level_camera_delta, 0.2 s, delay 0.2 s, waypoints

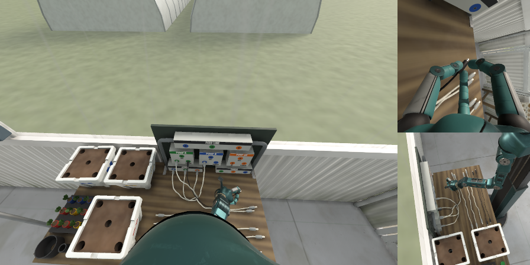R 223 860 290, 74 58 34, 64 -45 -62, 13, tips 0 -11 155, 17 10 152, -12 7 152. Base. Camera 1694, 0 74 67, 100 0 0

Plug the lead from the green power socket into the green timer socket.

R478488519498466497487t499510496i500500500m512492493 B500500500
